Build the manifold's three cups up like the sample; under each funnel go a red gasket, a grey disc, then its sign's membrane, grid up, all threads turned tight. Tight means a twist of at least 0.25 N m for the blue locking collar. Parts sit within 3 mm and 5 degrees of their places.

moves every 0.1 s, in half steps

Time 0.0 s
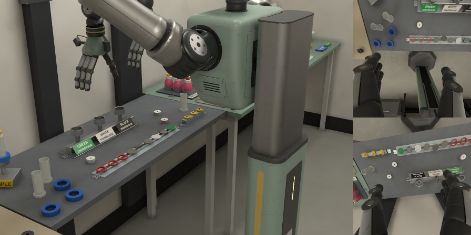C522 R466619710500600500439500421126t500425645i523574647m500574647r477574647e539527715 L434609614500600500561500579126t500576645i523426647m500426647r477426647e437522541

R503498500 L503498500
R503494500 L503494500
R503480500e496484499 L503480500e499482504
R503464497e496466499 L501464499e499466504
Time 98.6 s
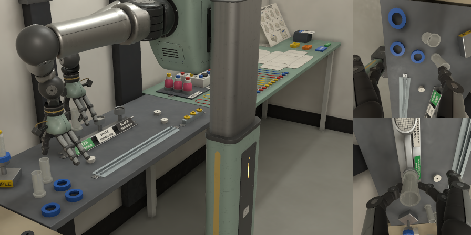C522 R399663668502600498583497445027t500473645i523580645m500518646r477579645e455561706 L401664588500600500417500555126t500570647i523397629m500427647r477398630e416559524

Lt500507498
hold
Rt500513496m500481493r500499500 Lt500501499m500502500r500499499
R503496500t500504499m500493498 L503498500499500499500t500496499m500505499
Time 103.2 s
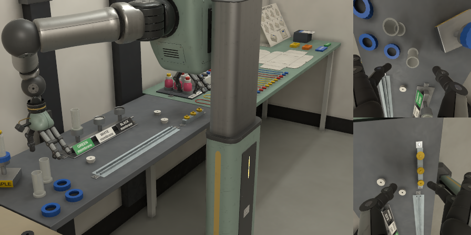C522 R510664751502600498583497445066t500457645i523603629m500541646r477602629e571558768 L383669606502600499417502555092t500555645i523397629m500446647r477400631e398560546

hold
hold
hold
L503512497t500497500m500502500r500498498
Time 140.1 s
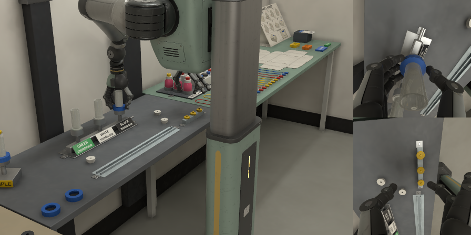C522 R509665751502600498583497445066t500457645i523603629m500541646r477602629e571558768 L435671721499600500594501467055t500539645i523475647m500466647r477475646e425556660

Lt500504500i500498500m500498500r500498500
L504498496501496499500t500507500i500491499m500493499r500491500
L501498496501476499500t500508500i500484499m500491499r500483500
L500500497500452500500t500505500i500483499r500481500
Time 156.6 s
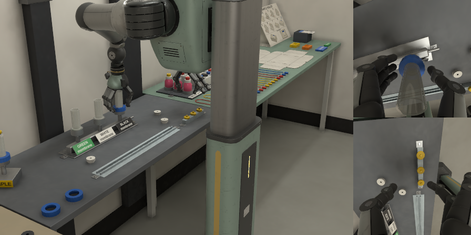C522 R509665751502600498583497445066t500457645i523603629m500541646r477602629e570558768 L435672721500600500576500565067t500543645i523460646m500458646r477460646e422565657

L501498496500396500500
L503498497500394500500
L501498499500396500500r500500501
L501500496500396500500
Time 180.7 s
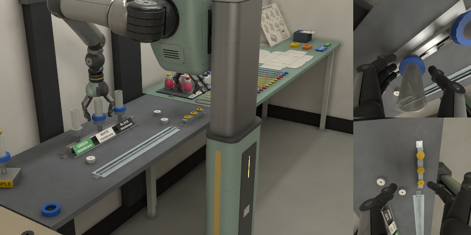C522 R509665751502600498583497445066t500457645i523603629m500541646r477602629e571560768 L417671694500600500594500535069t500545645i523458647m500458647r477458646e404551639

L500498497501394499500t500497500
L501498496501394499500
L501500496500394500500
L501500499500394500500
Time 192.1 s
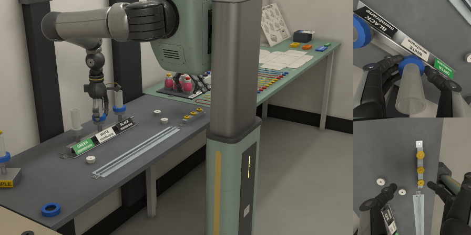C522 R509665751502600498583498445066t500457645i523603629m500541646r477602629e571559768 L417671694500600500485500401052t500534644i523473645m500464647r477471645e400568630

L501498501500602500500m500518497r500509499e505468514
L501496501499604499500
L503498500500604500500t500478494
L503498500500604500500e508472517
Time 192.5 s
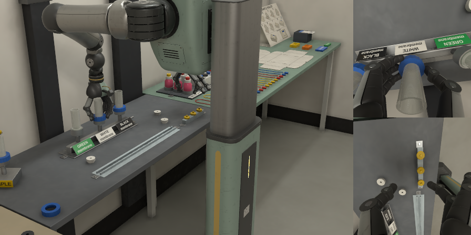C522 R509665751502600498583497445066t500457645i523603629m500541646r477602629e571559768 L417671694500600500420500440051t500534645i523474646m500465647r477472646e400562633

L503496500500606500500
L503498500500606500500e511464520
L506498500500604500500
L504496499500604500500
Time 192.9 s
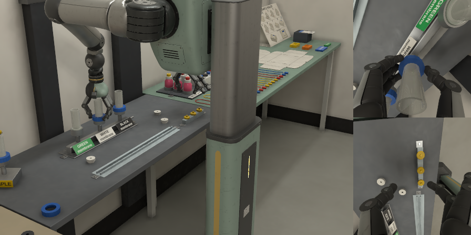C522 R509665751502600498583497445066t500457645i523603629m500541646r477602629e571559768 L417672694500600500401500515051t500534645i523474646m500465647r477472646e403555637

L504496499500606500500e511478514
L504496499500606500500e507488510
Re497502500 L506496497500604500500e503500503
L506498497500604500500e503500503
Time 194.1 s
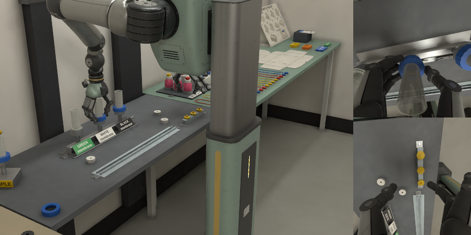C522 R510665751502600498583497445066t500457645i523603629m500541646r477602629e572560768 L417672695500600500582500557051t500534645i523474646m500465647r477472646e404551638

L500496494499606501500
L499496496500600500500
L499496496500586500500
L497496497500566500500
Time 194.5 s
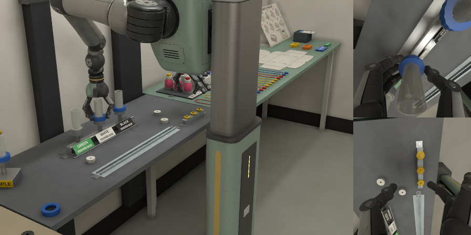C522 R510665751502600498583497445066t500457645i523603629m500541646r477602629e571560768 L418672694500600500600500491051t500534645i523474646m500465647r477472646e406548640

L497496497500538500500
hold
hold
Lt500483497i500504499m500513498r500506499
L500496497500496500500t500494499i500501499m500504499r500502499
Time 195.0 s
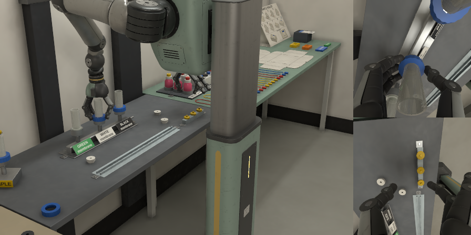C522 R509665751502600498583497445066t500457645i523603629m500541646r477602629e571560768 L418672694501600500598500480052t500534645i523474646m500465647r477472646e407547641

Lt500501500i500499500m500499500r500499500
hold
Lt500501500i500499500m500499500r500499500
Li500499500m500499500r500499500
Lt500502500i500496500m500497500r500497500
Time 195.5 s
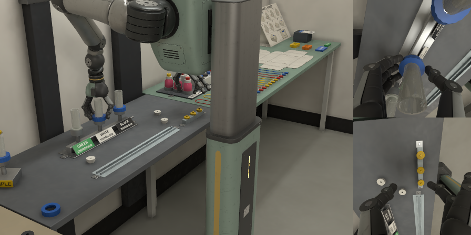C522 R509665751502600498583497445066t500457645i523603629m500541646r477602629e571560768 L417672694501600500598499482056t500537645i523472646m500463647r477470646e407547641

L500498497500496500500t500506500i500491500m500494500r500491500
L500498497500478500500t500509500i500488501m500494500r500490501
L501500496500454500500t500506500m500496500
L501500496501428501500t500502500m500499499r500495500
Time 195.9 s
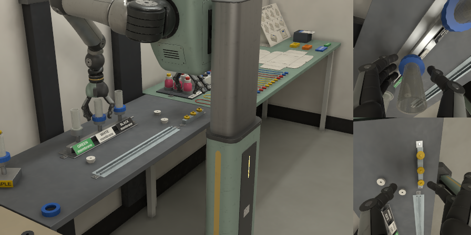C522 R509665751502600498583497445066t500457645i523603629m500541646r477602629e571560768 L417672694500600500600500507068t500543645i523461647m500458647r477461647e406548640

L501500499501406501500m500501500
L501500499500398500500
L500498497501398499500m500501500
L503498497501398499500
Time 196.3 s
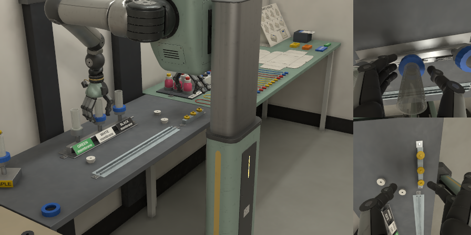C522 R509665751502600498583497445066t500457645i523603629m500541646r477602629e571560768 L417672694500600500567500575067t500543645i523460647m500459647r477459646e402555636

L501500496500396500500
L501500496500396500500
L501498499500398500500
L501498499500394500500
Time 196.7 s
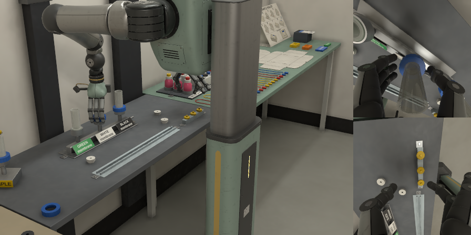C522 R509665751502600498583497445066t500457645i523603629m500541646r477602629e571560768 L417672695500600500493500600067t500543645i523460647m500459647r477459646e400563633

L501500499500394500500
L501500496500396500500
L501498496501398501500e500526494
L501498499501398501500
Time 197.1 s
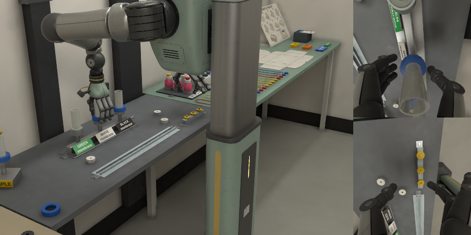C522 R509665751502600498583497445066t500457645i523603629m500541646r477602629e571560768 L417672694500600500424500565067t500543645i523460647m500459647r477459646e400569630

L501498499500396500500
L501500496500396500500e501512499
L500500497500396500500e501500501
L501498499500396500500e503498506
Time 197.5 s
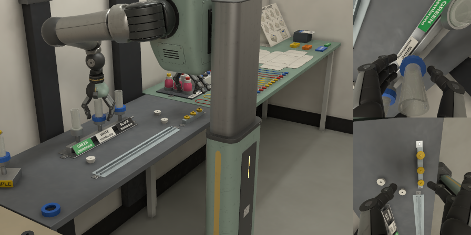C522 R509665751502600498583497445066t500457645i523603629m500541646r477602629e571560768 L417672694500600500400500492067t500543645i523460647m500459647r477459646e400573629

L503498497500394500500e501500501
L501498499501394501500e501500501
L500498497501396501500e500502497
L501498496501396499500e500500500
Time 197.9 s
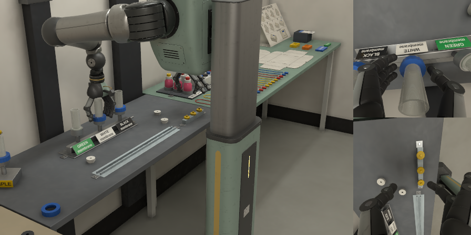C522 R509665751502600498583498445066t500457645i523603629m500541646r477602629e571560768 L417672694500600500437500423067t500543645i523460647m500459647r477459646e400573629

L500498497501396499500e500500500
L500498497500396500500e503500506
L500500497500398500500e503500506
L501498499501414501500
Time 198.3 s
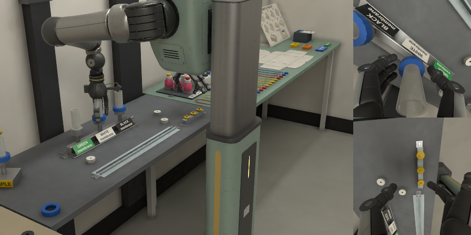C522 R509665751502600498583497445066t500457645i523603629m500541646r477602629e571560768 L417672694500600500508500400067t500543645i523460647m500459647r477459646e400572629

L501498499501434501500e501494504
L501498496500464500500
L500498497
hold
hold
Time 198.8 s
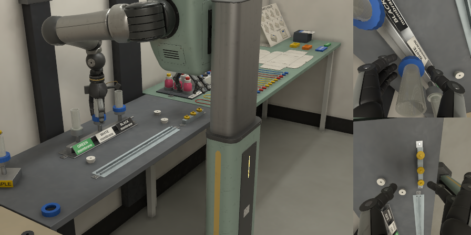C522 R509665751502600498583497445066t500457645i523603629m500541646r477602629e571560768 L417672694500600500531500405067t500543645i523460647m500459647r477459646e400572630

Lt500498500i500502500m500502500r500502500
Lt500495500i500505500m500505500r500505500
L500498497500502500500t500491500i500509500m500509500r500509500
Lt500489500i500511500m500511500r500511500
Lt500499500i500500499m500500499r500499500
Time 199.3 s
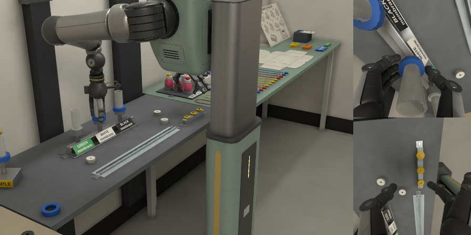C522 R509665751502600498583497445066t500457645i523603629m500541646r477602629e571560768 L417672694500600500530500405054t500536645i523469647m500464647r477468647e400572630

L501498496501504499500t500497499i500500499m500502499r500499500
L501498496501526499500t500489497i500502498m500506498r500502499
L500498497500550500500t500480495i500508498m500511498r500509498
L501498499500570500500i500508499m500511499e504476513
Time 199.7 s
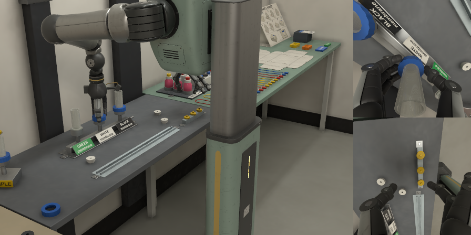C522 R509665751502600498583497445066t500457645i523603629m500541646r477602629e571560768 L417672694500600500504500400052t500533644i523472645m500463646r477469646e399571630

L500496500500584500500t500479495i500510499m500517498r500510499
L501496501501594501500m500518498r500510499
L501496501500600500500m500518497
L501496501500604500500t500478494e507470516
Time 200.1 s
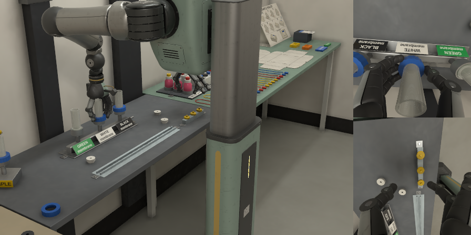C522 R509665751502600498583497445066t500457645i523603629m500541646r477602629e571560768 L417672694500600500437500423051t500534645i523475645m500465647r477471646e400565632

L501498501500604500500i500505499
L501496501500606500500e510468521
L504496501500606500500
L504496501500604500500e515468521
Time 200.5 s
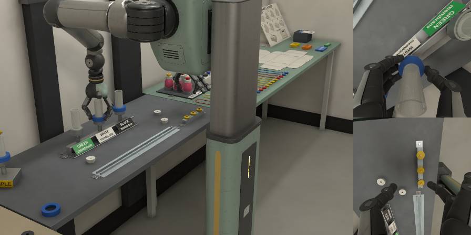C522 R509665751502600498583497445066t500457645i523603629m500541646r477602629e571560768 L417672694500600500400500491051t500534645i523474645m500465647r477471646e402558635

L504496501500606500500
L504496501500604500500
L506496500500604500500e510484513
L506496500500606500500e503494503
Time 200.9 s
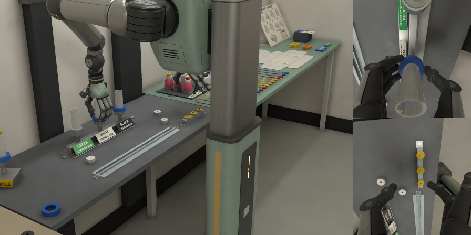C522 R509665751502600498583497445066t500457645i523603629m500541646r477602629e571559768 L417672694500600500424500565051t500534645i523474646m500465647r477471646e404552638

Re497500503 L507496499501604499500e501500501
L507496499500604500500e500502500
Re493494504 L507498499500604500500e501504504
L507496496500606500500e501498501
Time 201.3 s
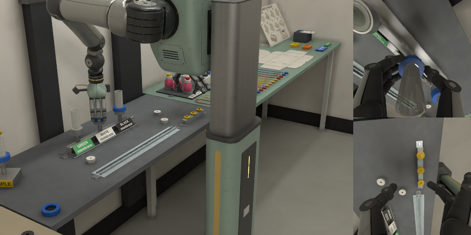C522 R509664751502600498583497445066t500457645i523603629m500541646r477602629e572560768 L417672695500600500493500600051t500534645i523474646m500465647r477471646e404552638

L507498496500604500500e500502500
Re494494503 L507496496500596500500e501502501
L506496494499582499500e499500501
Re493498504 L504496496500568500500e503498506
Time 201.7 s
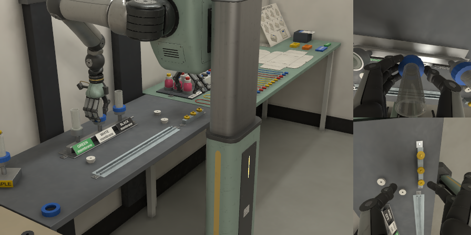C522 R509664751502600498583497445066t500457645i523603629m500541646r477602629e571558768 L417672695500600500556500583051t500533645i523473646m500465647r477472646e404552638

L503498494500558500500e501500501
L503496494500544500500t500478494i500508498r500506499e497506497
L501496496500532500500
L500498497500520500500
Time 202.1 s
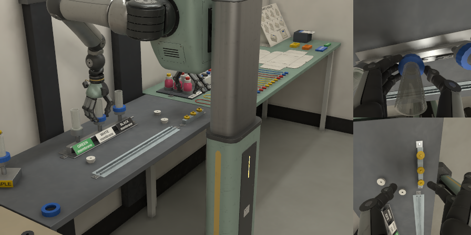C522 R509665751502600498583497445066t500457645i523603629m500541646r477602629e571559768 L418672694500600500577500564052t500533645i523471646m500464647r477474646e404552638

hold
Li500512497r500503499
hold
Lt500484496i500509498m500513498r500502499
L499496499t500494499i500503500m500505500r500501500
L499494499t500501500i500499500m500499500r500499500
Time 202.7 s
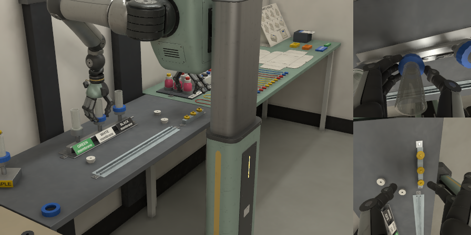C522 R510665751502600498583497445066t500457645i523603629m500541646r477602629e571559768 L418672694500600500578500563052t500534645i523471646m500464647r477474646e404552638

hold
Li500499500m500499500r500499500
Lt500500499i500499500r500499500
Lt500502500i500497500m500497500r500497500
Lt500507500i500492500m500494500r500490500
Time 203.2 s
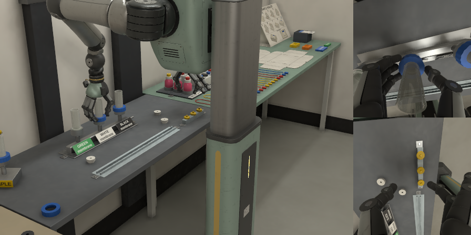C522 R509665751502600498583497445066t500457645i523603629m500541646r477602629e571559768 L418672694500600500578500562057t500536645i523469646m500462647r477472646e404551638

Lt500511500i500489500m500491499r500484500
Lt500512500i500487500m500489499r500484500
L500496497t500512500i500487500m500489499r500486500
L500482497t500511500i500487500m500488500r500488500
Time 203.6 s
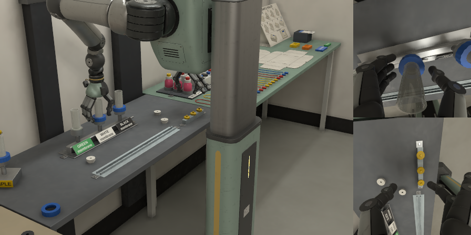C522 R509665751502600498583497445066t500457645i523603629m500541646r477602629e571559768 L417671694500600500578500562079t500547645i523456647m500451646r477455646e404551638

L501464499t500512500i500488500m500488500r500488500
L501444499t500512500i500488500m500489500r500488500
L500428497500496500500t500508500i500492500m500494500r500492500
L500410497500480500500m500498500
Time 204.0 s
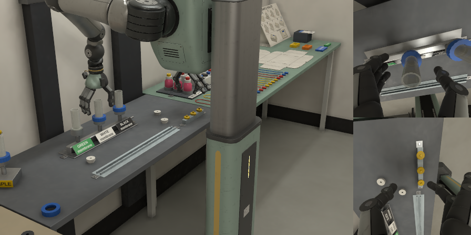C522 R509665751502600498583497445066t500457645i523603629m500541646r477602629e571559768 L417660694500600500578500563104t500560645i523442647m500438647r477442647e403544636

L502402490500462500500m500501500
L495422457499454499500m500502500
L490450423499454499500
L488480404500454500500
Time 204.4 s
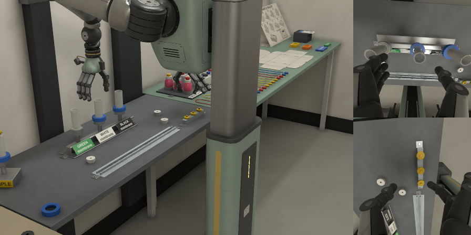C522 R510665751502600498583497445066t500457645i523603629m500541646r477602629e571559768 L416644686500600500554500584104t500561645i523440647m500439647r477440647e399534624

L485500395500454500500
L485512395500454497500
L486518396499454499500
L486522396499454499500
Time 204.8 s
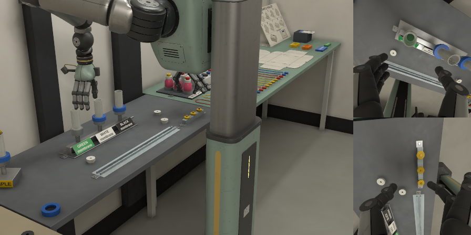C522 R509665751502600498583498445066t500457645i523603629m500541646r477602629e571559768 L413645663500600500521500598104t500561645i523440647m500439647r477440647e391537603

L488524398500456500500e487516409
L488526395500454500500e495518411
L488526398500454500500e496536401
L486528399499454499500e501548391
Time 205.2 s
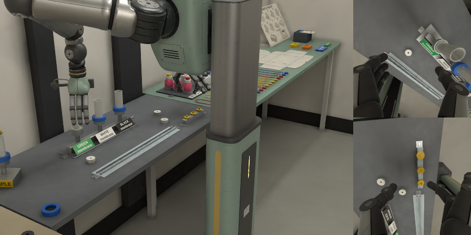C522 R509665751502600498583498445066t500457645i523603629m500541646r477602629e571559768 L410651641500600501486499599104t500561645i523440647m500439647r477440647e389542581

L486532399499456499500e510546393
L486532399499454501500e520552389
L488532398499454501500
L488534398500454500500
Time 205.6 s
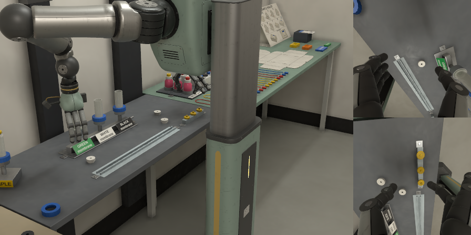C522 R509665751502600498583497445066t500457645i523603629m500541646r477602629e571560768 L407658619500600500453500588104t500561645i523440647m500439647r477440647e394553556

L488534401500454500500e550538393
L486534402499454501500
L486536402499454501500
L488538404500454500500
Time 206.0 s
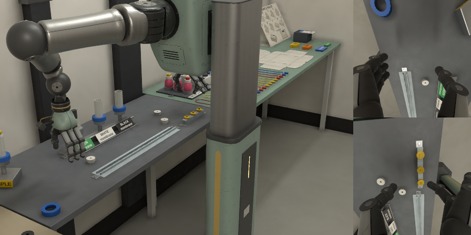C522 R509664751502600498583498445066t500457645i523603629m500541646r477602629e571560768 L403667598500600500425500566104t500561645i523440647m500439647r477440647e407560533

L486538405500456500500
L475540408499454501500
L465542414499454501500
L470542415500454500500
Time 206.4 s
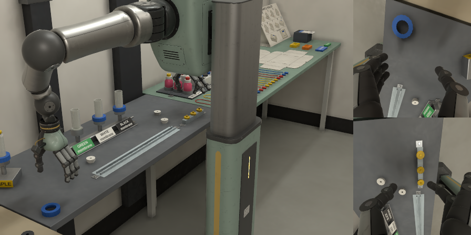C522 R509664751502600499583498445066t500457645i523603629m500541646r477602629e571560768 L398676578500600500407500536104t500561645i523440647m500439647r477440647e419562521

L486540413500454500500
L501534424499454501500e532496475
L507526438499454501500e522494482
L509518458500454503500e519496488
